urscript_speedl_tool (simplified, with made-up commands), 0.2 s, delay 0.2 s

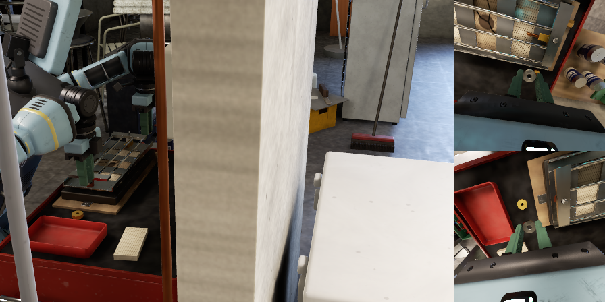R -350 682 1365, 0 100 1, 22 -1 98, 26. L -235 673 1686, -2 100 0, 22 0 98, 26. Base. Camera 798, 1 40 91, 100 -1 0

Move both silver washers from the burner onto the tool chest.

right: speedl(in_tool([-0.002, -0.004, 0.167, 0.00, 0.00, 0.00]), a=5)
right: rq_move(204)
left: speedl(in_tool([-0.030, -0.016, 0.184, 0.00, 0.00, 0.00]), a=5)
left: rq_move(204)
set_base([0.000, 0.000, 0.00])
